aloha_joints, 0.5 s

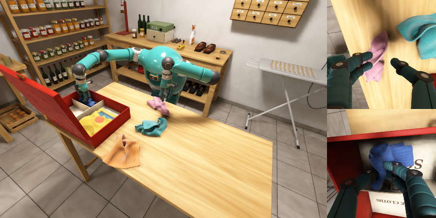R joints 124 51 -81 53 89 -99 -61, 676 -254 57, 1 -19 -98, 1 98 -19, 3, tips 0 -10 146, 12 10 146, -12 9 147. L joints 113 88 -53 114 -69 106 48, 443 273 139, -1 -1 -100, 99 -17 -1, 35, tips 0 27 145, 12 -25 147, -12 -26 147. Torso joints 330. Base. Camera 1174 658 714, -68 -37 -63, -51 86 5
[1.973, 1.540, -0.929, 1.998, -1.205, 1.849, 0.840, 0.28, 0.000, 0.027, 0.145, 0.012, -0.025, 0.147, -0.012, -0.026, 0.147, 2.162, 0.882, -1.419, 0.923, 1.562, -1.722, -1.057, 0.02, 0.000, -0.010, 0.146, 0.012, 0.010, 0.146, -0.012, 0.009, 0.147, 0.330, 0.000, 0.000, 0.000]

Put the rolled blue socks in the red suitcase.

[1.973, 1.540, -0.929, 1.998, -1.205, 1.849, 0.840, 0.27, 0.000, 0.027, 0.145, 0.012, -0.025, 0.147, -0.012, -0.026, 0.147, 2.174, 0.842, -1.454, 0.915, 1.513, -1.747, -1.035, 0.00, 0.000, 0.005, 0.138, 0.012, 0.000, 0.143, -0.012, -0.004, 0.141, 0.330, 0.000, 0.000, 0.000]
